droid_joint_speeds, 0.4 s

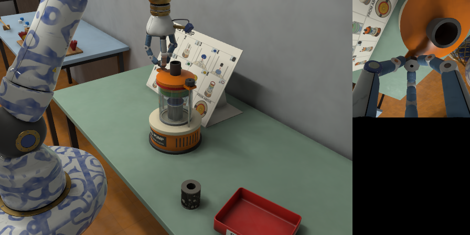R joints -16 29 19 78 -10 75 -158, 509 245 262, 1 0 -100, -97 -22 -1, 24, tips 0 -20 146, 18 10 146, -16 10 146. Torso joints 464. Base. Camera 85 -644 665, 40 75 -53, 88 -47 0

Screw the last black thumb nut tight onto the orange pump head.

[0.00, 0.01, 0.00, 0.05, -0.01, -0.06, 0.00, 0.94, 0.000, 0.002, -0.002, 0.000, 0.000, 0.000, 0.000, 0.000, 0.000, 0.000, 0.000, 0.000, 0.000]
